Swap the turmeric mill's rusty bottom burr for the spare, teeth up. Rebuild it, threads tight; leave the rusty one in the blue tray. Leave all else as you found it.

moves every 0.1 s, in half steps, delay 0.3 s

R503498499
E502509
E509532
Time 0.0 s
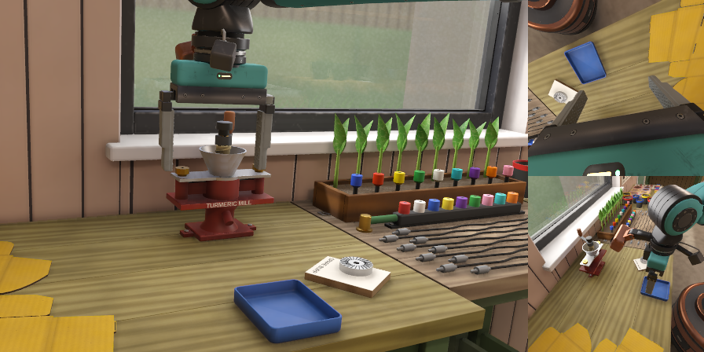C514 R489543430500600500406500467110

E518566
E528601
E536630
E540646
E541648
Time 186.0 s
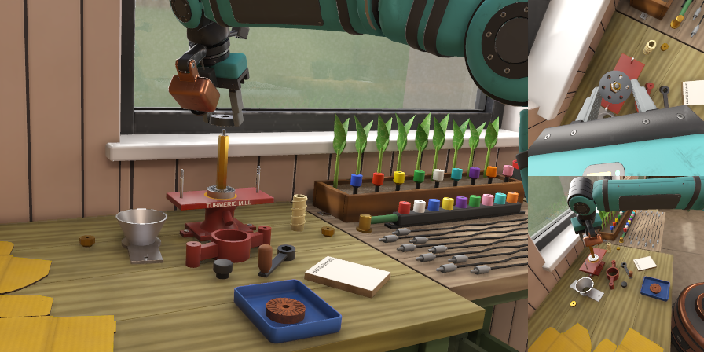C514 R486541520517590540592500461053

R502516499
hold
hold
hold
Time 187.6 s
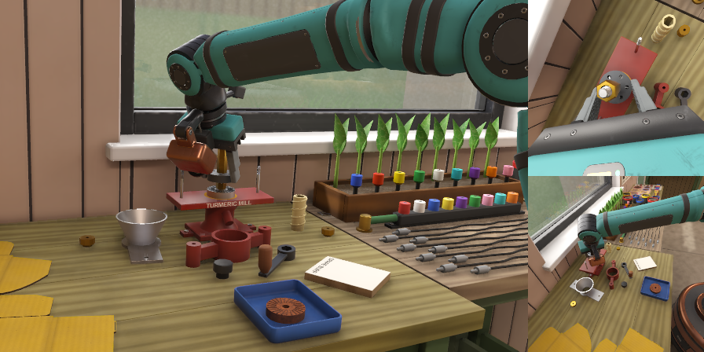C514 R486570520517590540592500461053

hold
R502500499500500500533
hold
hold
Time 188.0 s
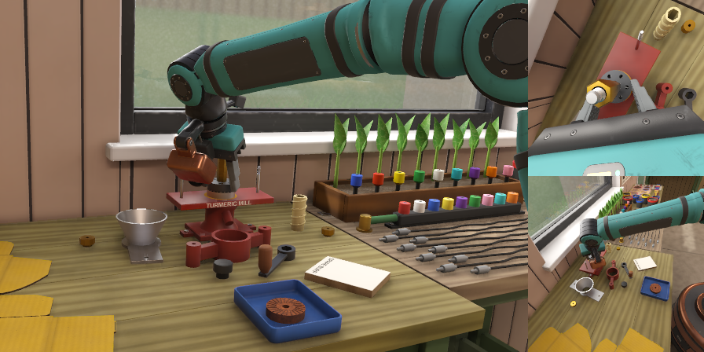C514 R487571520517590540592500461052

hold
R502492499
R502474499
R502448499
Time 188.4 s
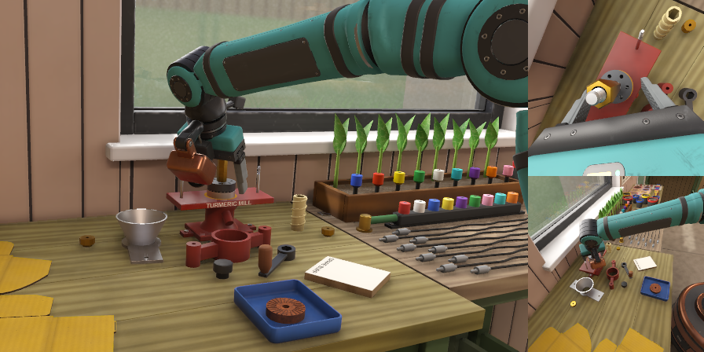C514 R487572520517590540592500461085

R504414498
R504388498
R504372498
R502366499
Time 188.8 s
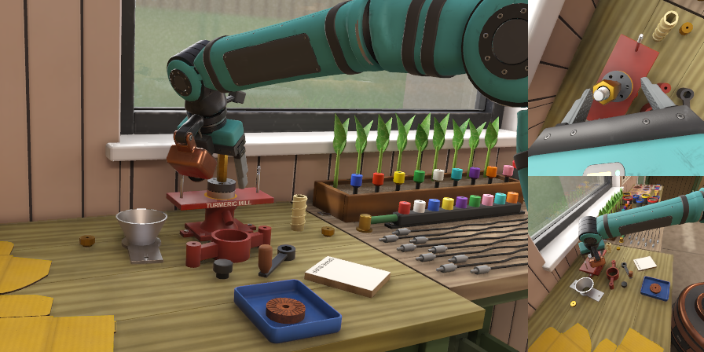C514 R486566520517590540592500461085

R503368497
R504382490500496500500
R511432465500490500500
R517490438500482500500
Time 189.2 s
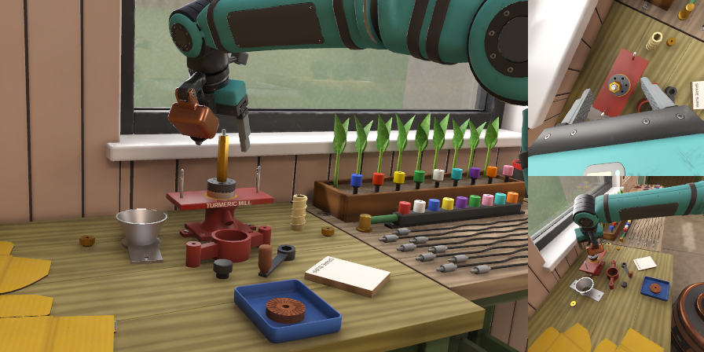C514 R486547520517590540592500461085

R523550417502480499500
R525586409500480500500
R524608409500480500500
R523620413500482500500
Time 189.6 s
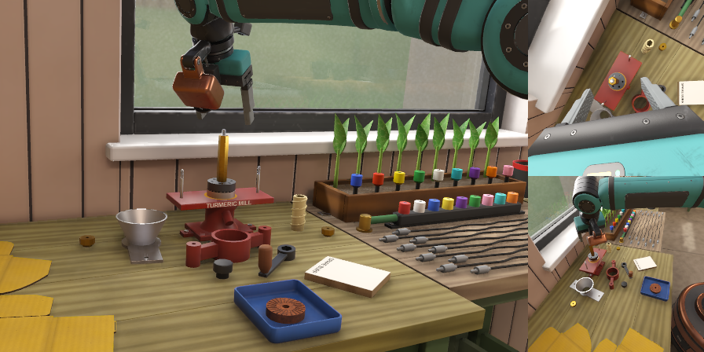C514 R488541513514590542595500467085

R522624419500482500500
R522626424498484501500
R518618436498484500500
R516608450498486500500
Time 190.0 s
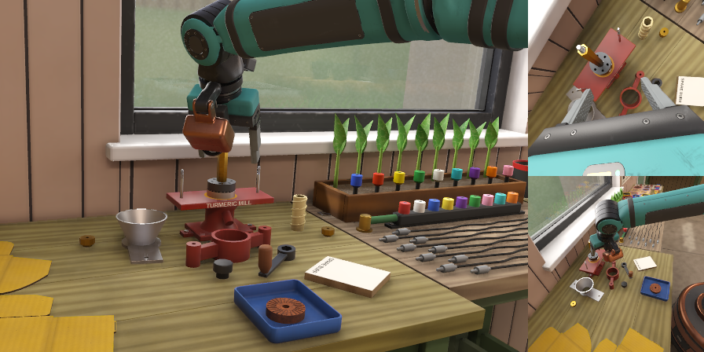C514 R491559500510589543597500477085

R510586466
R507564479500494502500
R504536489500496502500
hold
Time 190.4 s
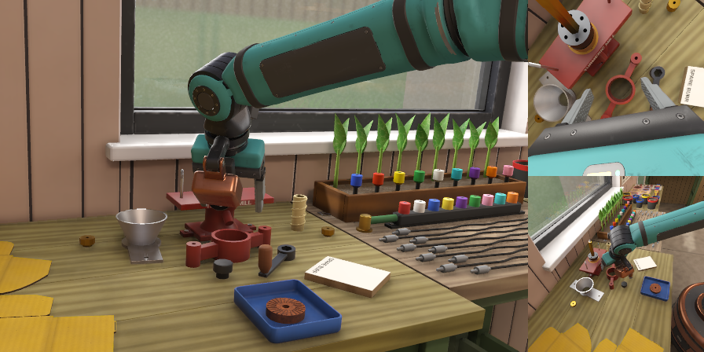C514 R494577491507590544599500485085

hold
R502498498
hold
hold
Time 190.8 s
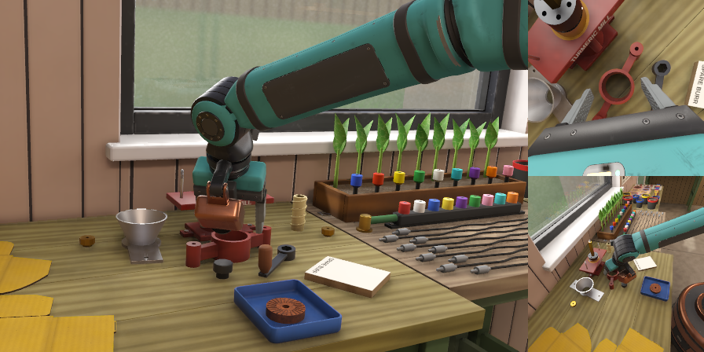C514 R494582490506590544599500487085

hold
R502518500
R500538500
R500552500
R500548500
R502532500498500500500
hold
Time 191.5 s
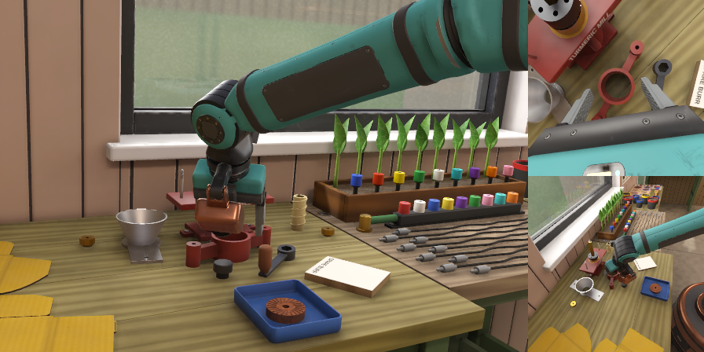C514 R494585490506590544599500486085

hold
R502498498500500500500
R502498498
hold
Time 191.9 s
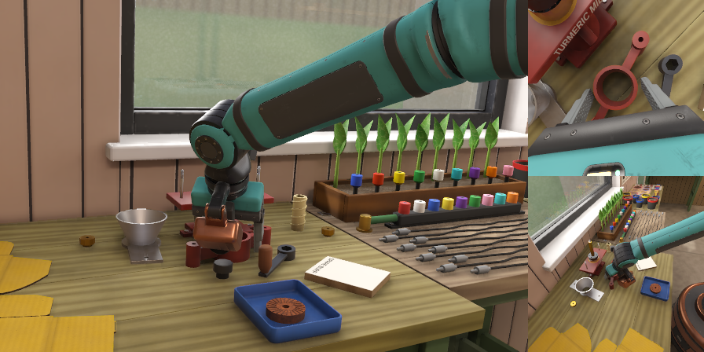C514 R494590490506590543599500487085

hold
R502496500500500500460
R502496500500500500460
R502496500500500500460
R502496500500500500490
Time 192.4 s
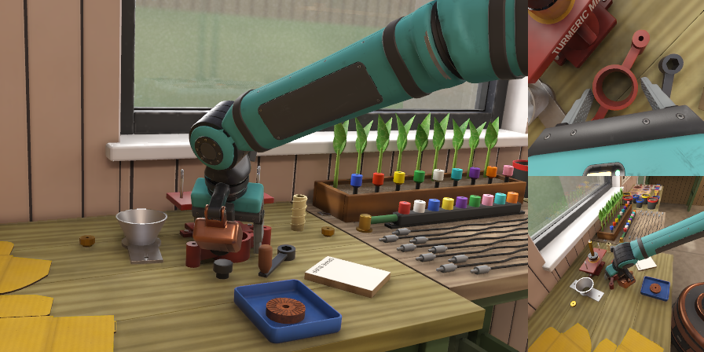C514 R494590490506590543599500487085

R502486498500500500490
R502464498500500500490
R502430502500502500500
R501394506500504500500
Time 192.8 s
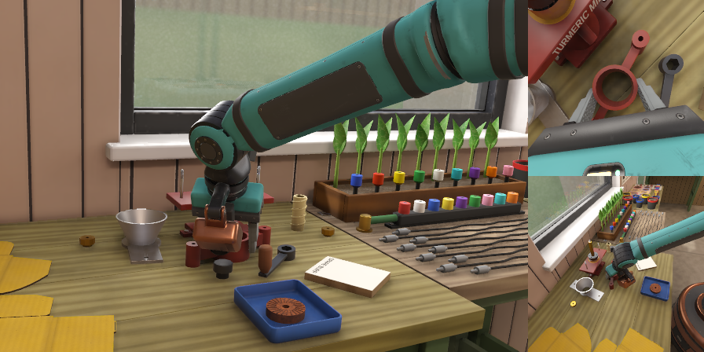C514 R494590490506590543599500487069

R500366512502506500500
R497356519502508500500
R496352527502508500500
R494354537502510502500
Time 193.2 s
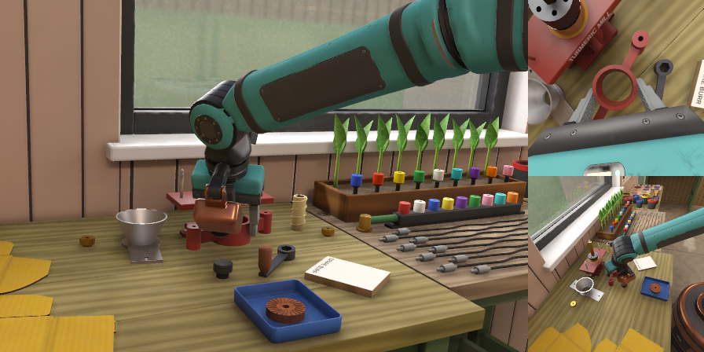C514 R493578491507590543599500485069

R492358548500510500500
R488362557500512500500
R485368566500514500500
R482374576502516500500
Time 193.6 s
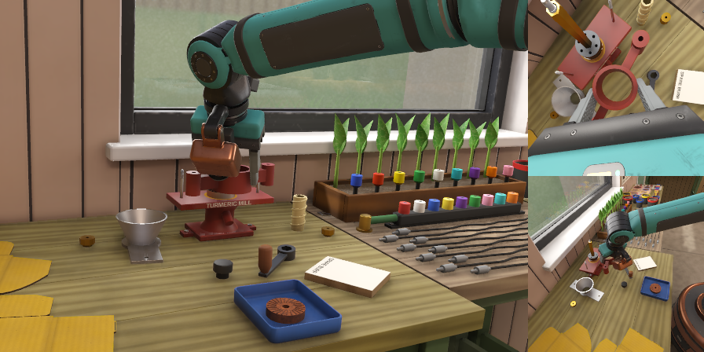C514 R492556496509590543598500480069

R481386585502520501500
R481402592502520499500
R483440586502520499500
R489492569502518499500
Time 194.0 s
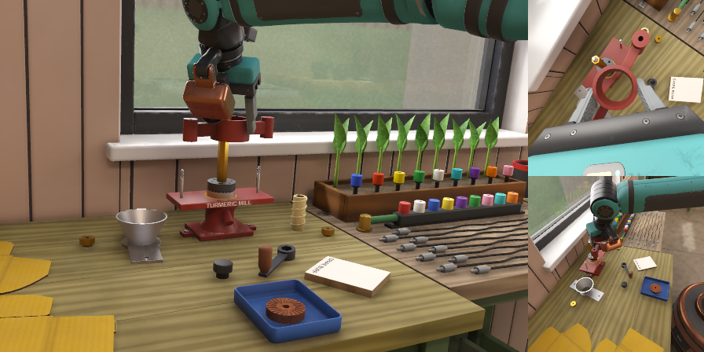C514 R489537507512590541596500472069

R492546543503514501500
R498586522
R500604506
R503606501
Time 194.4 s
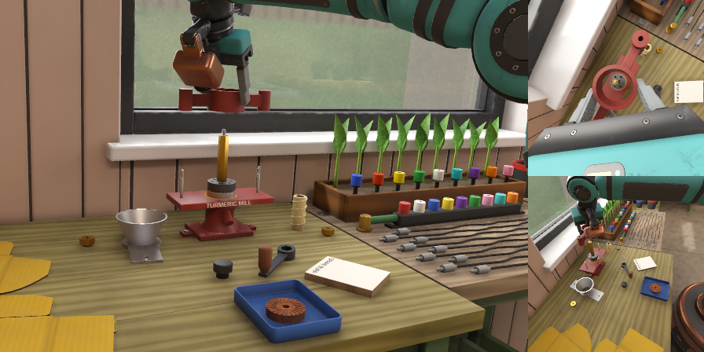C514 R487533519517590540593500462069

R504592498
R504570498
R503546497
hold
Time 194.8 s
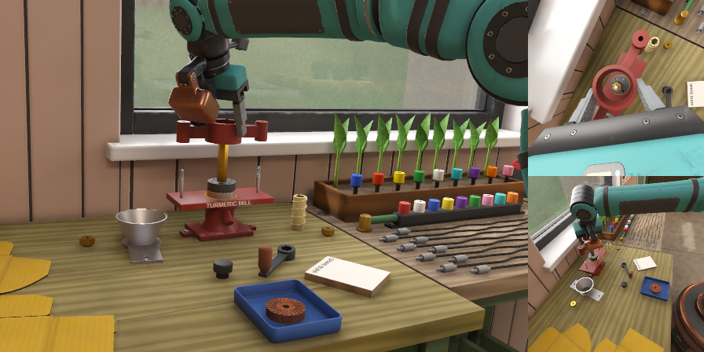C514 R486549520517590540592500461069

hold
hold
hold
hold
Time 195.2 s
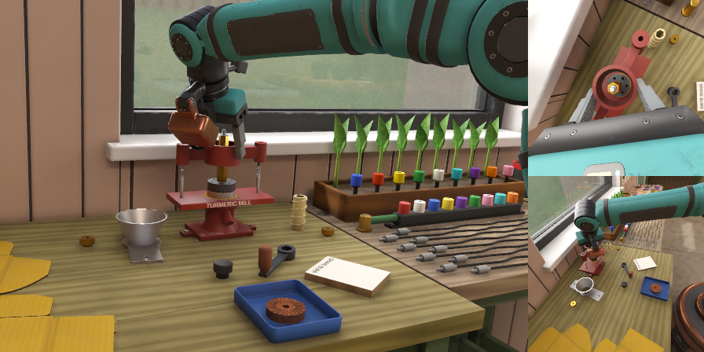C514 R486556520517590540592500461069

hold
R502502499
R504512498
R504518498
R504520498
R502524499
R502532499
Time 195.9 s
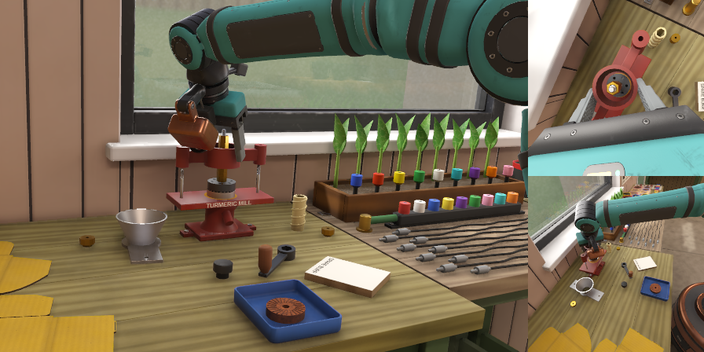C514 R487558520517590540592500461069

R502532499
R501528497
R503526497
R503528497
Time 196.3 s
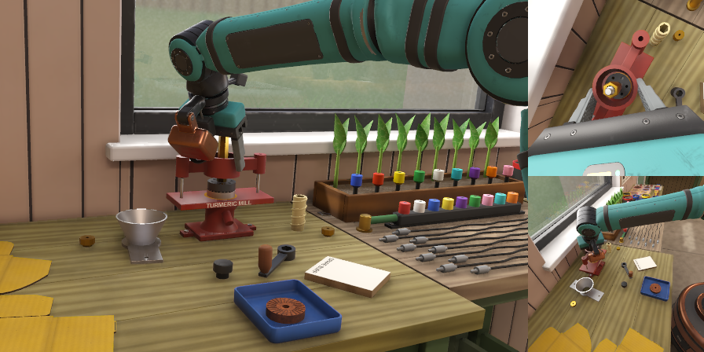C514 R487563520517590540592500461069

R504532498
R502534499
R502524499
hold
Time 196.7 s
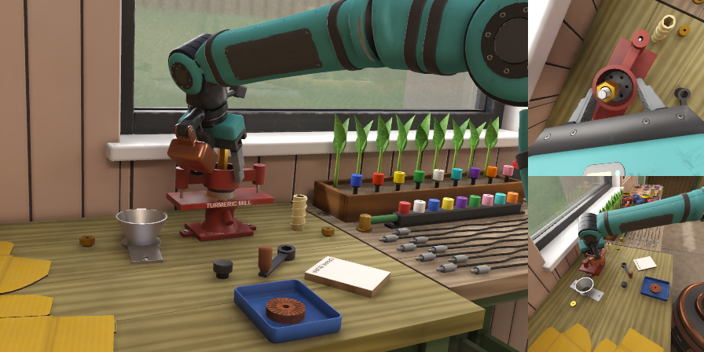C514 R487568520517590540592500461069

hold
R501498497500500500500
hold
hold
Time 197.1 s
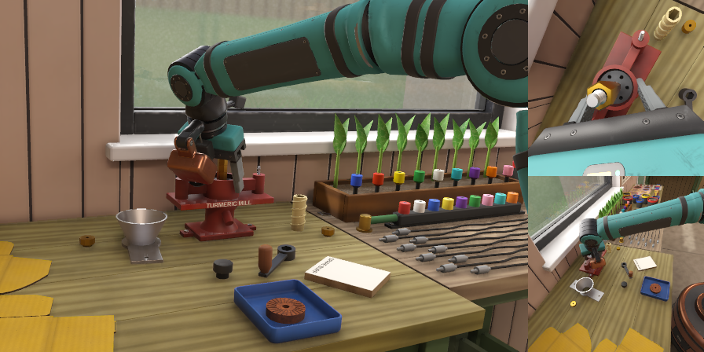C514 R487572520517590540592500461069

R502500499500500500517
hold
hold
hold
R504484498
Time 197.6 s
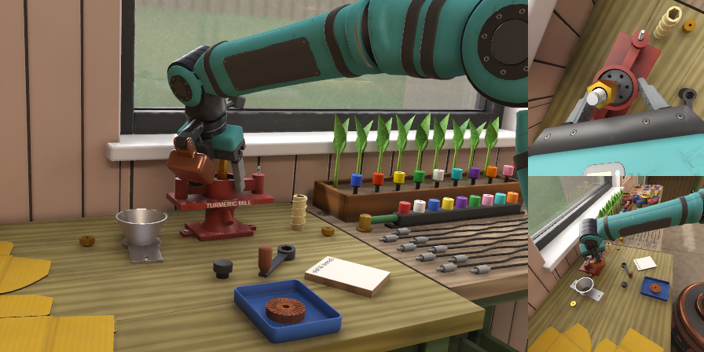C514 R486572520517590540592500461086

R504460498
R504428498
R502396499
R502376499
R502364499
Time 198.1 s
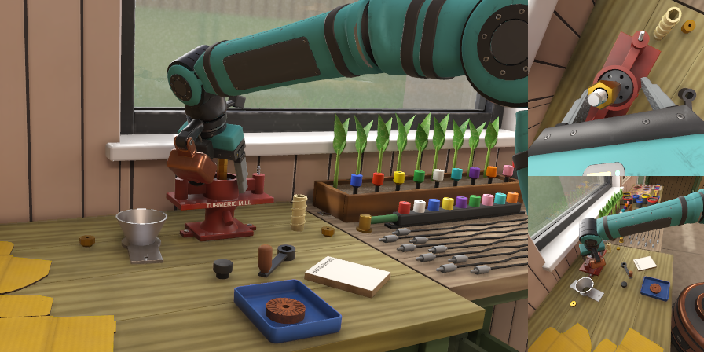C514 R487570520517590540592500461086

R504364500
R506370500498502501500
R526402506491506504500
R558454514482512508500
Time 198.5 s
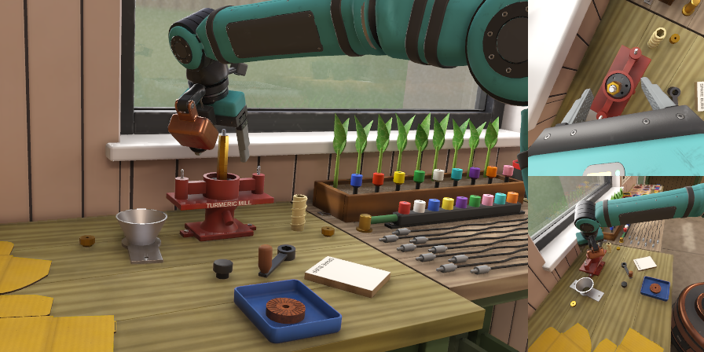C514 R486551520517590540592500461086

R589512525473518514500
R607556533472520515500
R612580535472520516500
R612592534473518514500
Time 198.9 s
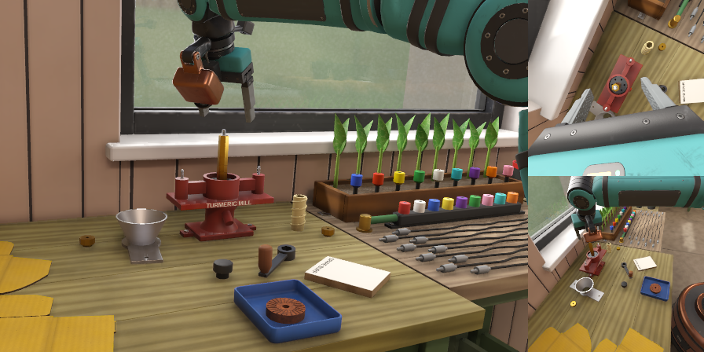C514 R491538521516593534591500458086

R609598531474518514500
R605602529474518515500
R594602527477516516500
R582600523479516516500
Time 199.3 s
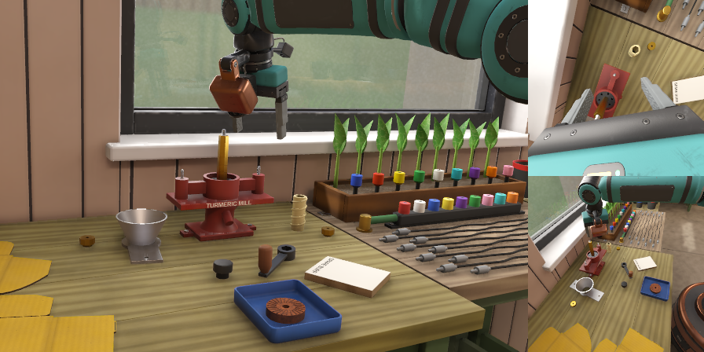C514 R508550527511598518586500449086

R563586518483512514500
R543570512487510509500
R524546505492506506500
R511526502495504504500
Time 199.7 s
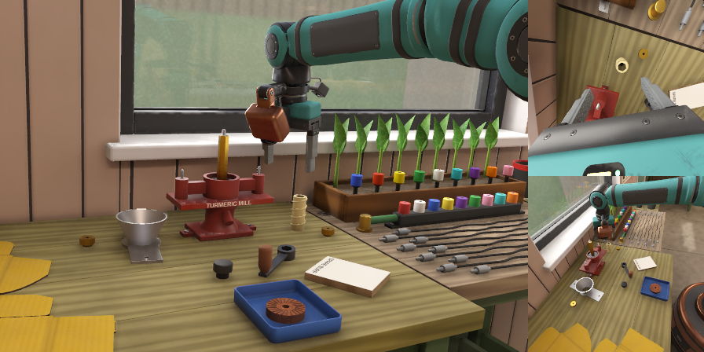C514 R522566531504600505581500441086

hold
hold
hold
hold
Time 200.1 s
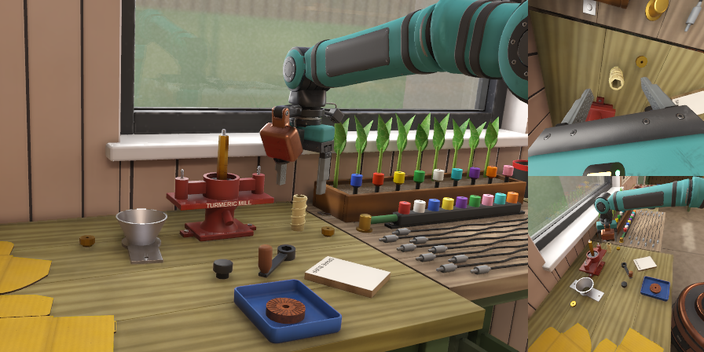C514 R526574532500600500579500438086

hold
R500496497
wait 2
R500516497500500500461
R499536498
R499548498
R499548498
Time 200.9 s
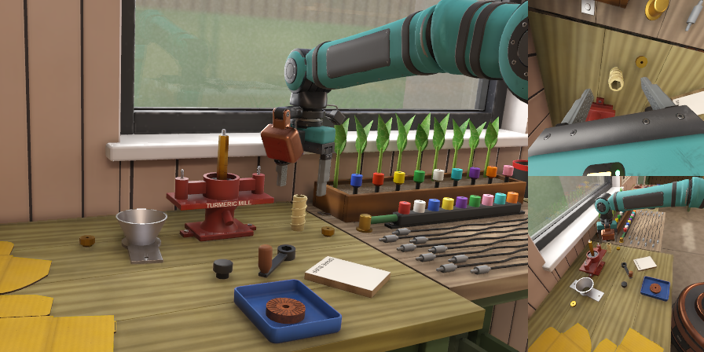C514 R526574532500600500579500438077

R500532497
hold
hold
R503498498
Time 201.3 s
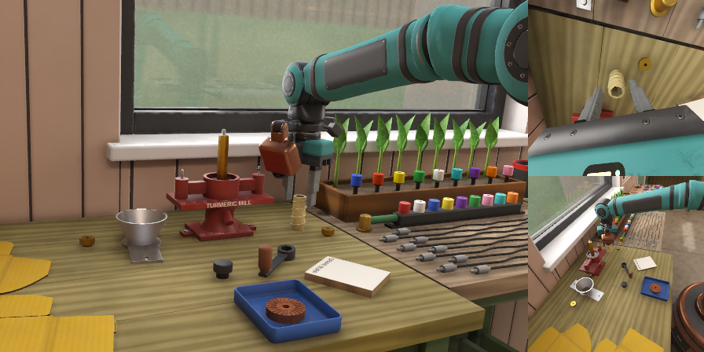C514 R526582532500600500579500438047

hold
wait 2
R502498499500500500460
R502498499500500500460
R502498499500500500460
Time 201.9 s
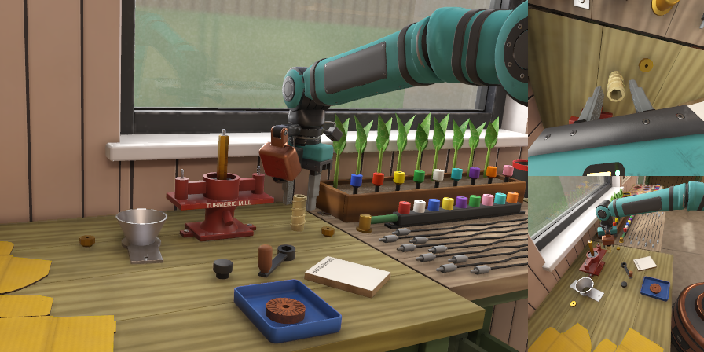C514 R526583532500600500579500438047

R502496499500500500490
R502494499500500500490
R499474498500500500490
R498448497
R488410494500498500500
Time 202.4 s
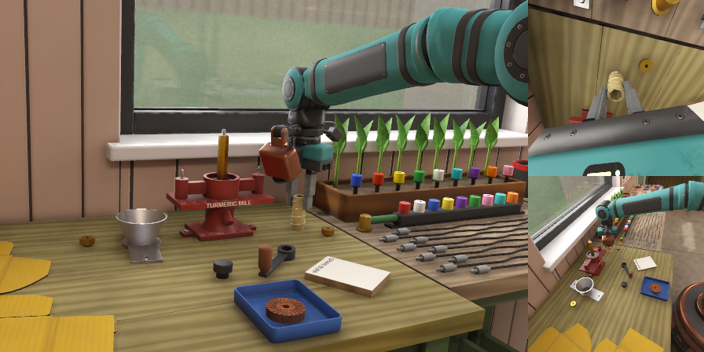C514 R526583532500600500579500438029

R478382492
R463366486500496500500
R449362484
R436366479500496500500
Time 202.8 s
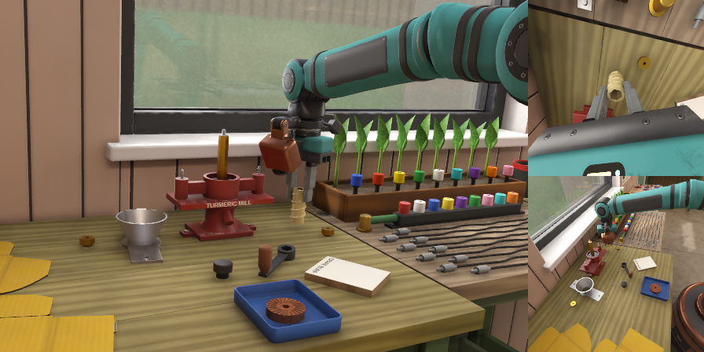C514 R525575532500600500579500439029

R426370476
R417376473500496500500
R410380470500496500500
R402388468500496500500
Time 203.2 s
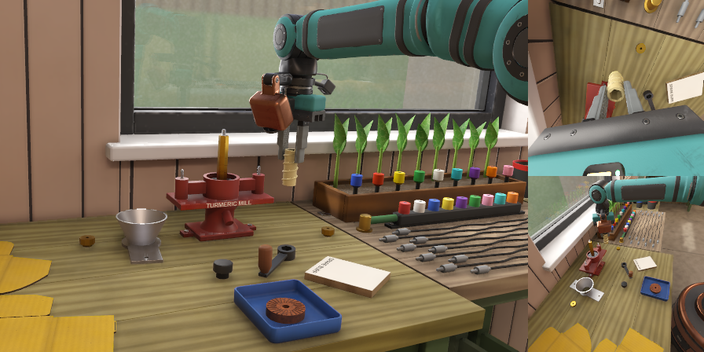C514 R517554530500600500580500440029

R396400467500494500500
R397420466
R405444467500494500500
R428478475
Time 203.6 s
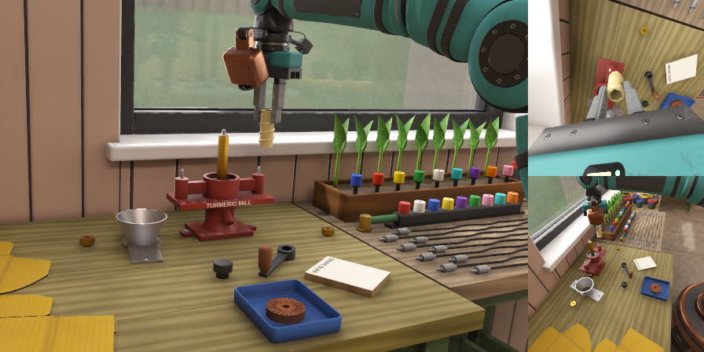C514 R503536525501600500581499441029

R454504483
R477512491
R492508496
hold
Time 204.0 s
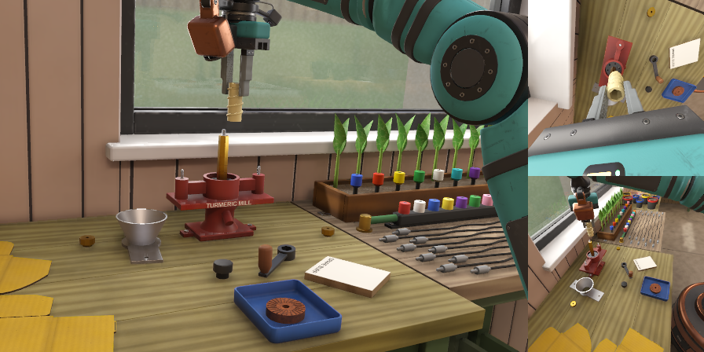C514 R488528521501600500583499444029

hold
hold
hold
hold
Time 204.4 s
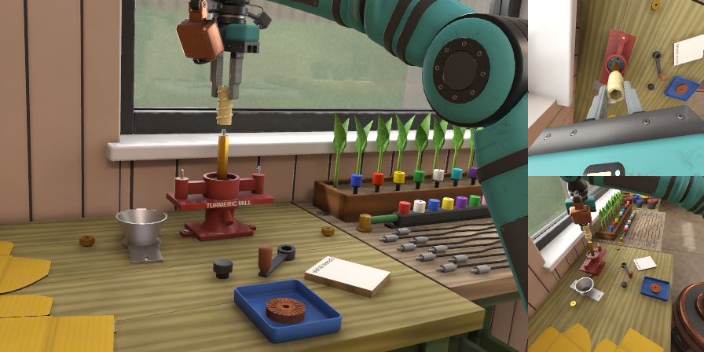C514 R486530520501600500583499444029

R504498499
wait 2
R506508498499502503500
R506518498499504503500
R506526498
R504524499
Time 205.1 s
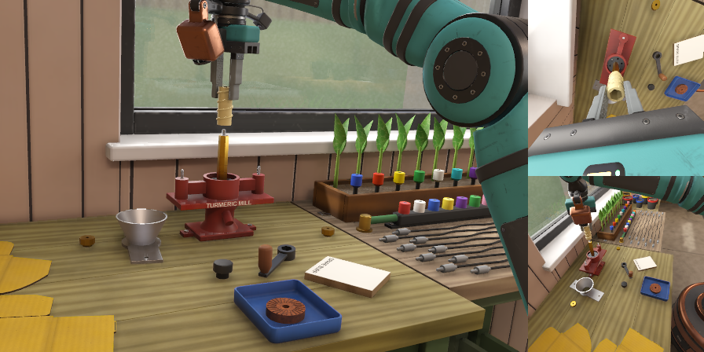C514 R486530520501600500583499444029

R503522500
R503516500
R502510499
hold
